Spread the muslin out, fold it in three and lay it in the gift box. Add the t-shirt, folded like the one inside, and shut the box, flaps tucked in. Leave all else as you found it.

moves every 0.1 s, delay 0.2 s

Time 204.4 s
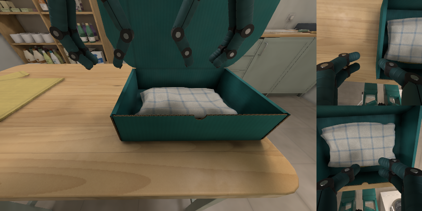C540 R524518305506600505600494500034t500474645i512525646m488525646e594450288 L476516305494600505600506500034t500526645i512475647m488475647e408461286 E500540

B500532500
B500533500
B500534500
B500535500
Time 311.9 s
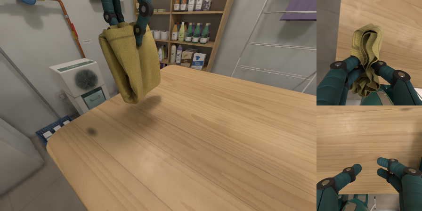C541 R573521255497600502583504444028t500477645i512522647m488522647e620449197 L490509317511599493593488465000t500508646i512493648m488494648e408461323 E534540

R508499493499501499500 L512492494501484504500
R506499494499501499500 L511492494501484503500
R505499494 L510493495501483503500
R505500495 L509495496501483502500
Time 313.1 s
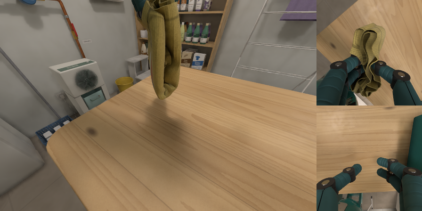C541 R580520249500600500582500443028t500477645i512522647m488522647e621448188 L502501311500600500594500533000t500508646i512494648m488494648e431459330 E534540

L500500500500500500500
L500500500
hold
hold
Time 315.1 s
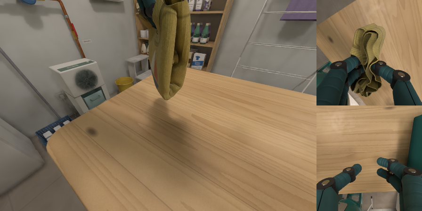C541 R580520249500600500582500443028t500477645i512522647m488522647e621448188 L504501310500600500589500546000t500507646i512494648m488494648e434459331 E534540

L514497492500482500500
L514497492500482499500
L514497493499482499500
L514497493499482500500
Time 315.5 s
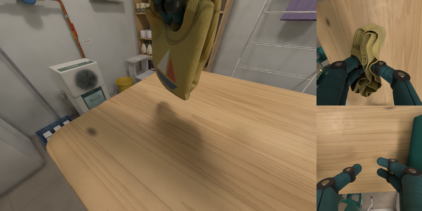C541 R580520249500600500582500443028t500477645i512522647m488522647e621448188 L510499307500600500573500569000t500507646i512494648m488494648e442458331 E534540

L514498492500482500500
L514498492500482500500
L514498493500482499500
L514498493500483499500
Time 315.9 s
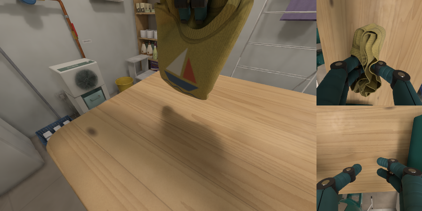C541 R580520249500600500582500443028t500477645i512522647m488522647e621448188 L517498303501600499552500586000t500507646i512494648m488494648e449457331 E534540

L514498492499482500500
L514499492499482500500
L514499492500482500500e514494498
L514499493500482500500e514493497
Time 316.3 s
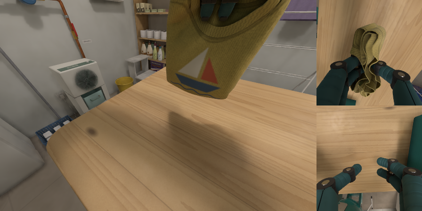C541 R580520249500600500582500443028t500477645i512522647m488522647e621448188 L523498300501600499527501596000t500507646i512494648m488494648e455456330 E534540

L514498493499482499500
R500499500 L515498493499482499500
L515500492499482500500
L515499492499482500500
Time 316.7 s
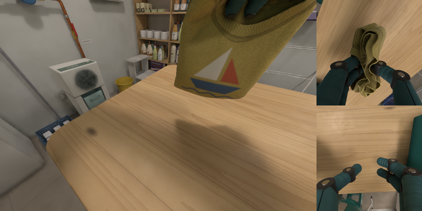C541 R580520249500600500582500443028t500477645i512522647m488522647e621448188 L529497297502600498500502600000t500507646i512494648m488494648e461453329 E534540

L515499493500482499500
L514499493500482499500
L514499493499482500500
L515499492499482500500
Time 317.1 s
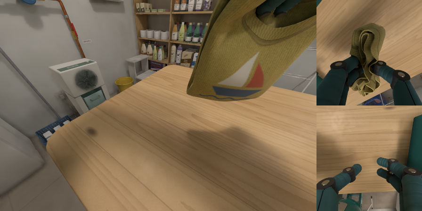C541 R580520249500600500582500443028t500477645i512522647m488522647e621448188 L535497293503600498472503596000t500507646i512494648m488494648e468452327 E534540

L515499493499482499500
L515499493499482499500
L515500493499483500500
L514500493499483500500
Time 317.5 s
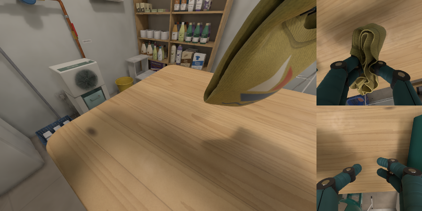C541 R580520249500600500582500443028t500477645i512522647m488522647e621448188 L542496290504600497447504585000t500507646i512494648m488494648e474451325 E534540

L511499494499487500500
L507499496499492499500
hold
L500500500500499500500
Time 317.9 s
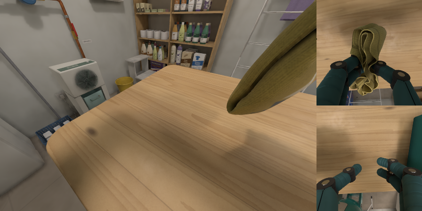C541 R580520249500600500582500443028t500477645i512522647m488522647e621448188 L548496287504600497429505570000t500507646i512494648m488494648e479450323 E534540

hold
hold
hold
hold
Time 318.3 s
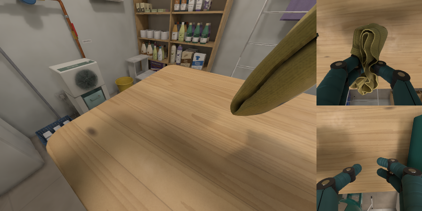C541 R580520249500600500582500443028t500477645i512522647m488522647e621448188 L549496287505600497426506567000t500507646i512494648m488494648e480450322 E534540

hold
E497500
E481497
E451492
